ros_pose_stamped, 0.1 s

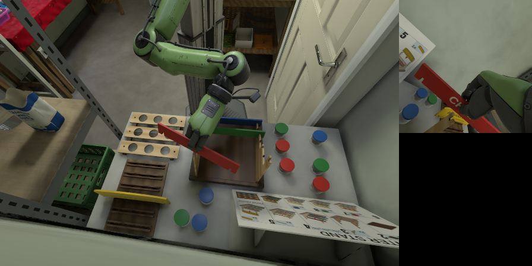R 399 -587 265, -15 -40 -90, 27 -89 35, 1, tips 15 38 124, 23 54 125, 5 54 125, -10 38 58. Base. Camera 592 -750 741, -38 35 -85, 74 67 -6
pose: {position: {x: 0.3990, y: -0.5867, z: 0.2650}, orientation: {x: 0.968, y: 0.120, z: -0.101, w: 0.196}}
gripper: {position: 0.0011}
thumb: {thumb_x: 0.0152, thumb_y: 0.0376, thumb_z: 0.1242}
index: {index_x: 0.0231, index_y: 0.0538, index_z: 0.1253}
middle: {middle_x: 0.0054, middle_y: 0.0535, middle_z: 0.1253}
ring: {ring_x: -0.0095, ring_y: 0.0382, ring_z: 0.0583}
base: {forward: 0.0000, left: 0.0000, turn_left: 0.000}

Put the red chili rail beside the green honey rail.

pose: {position: {x: 0.4069, y: -0.5450, z: 0.2565}, orientation: {x: 0.963, y: 0.180, z: -0.101, w: 0.175}}
gripper: {position: 0.0000}
thumb: {thumb_x: 0.0171, thumb_y: 0.0540, thumb_z: 0.1179}
index: {index_x: 0.0216, index_y: 0.0460, index_z: 0.1223}
middle: {middle_x: 0.0052, middle_y: 0.0461, middle_z: 0.1215}
ring: {ring_x: -0.0095, ring_y: 0.0382, ring_z: 0.0582}
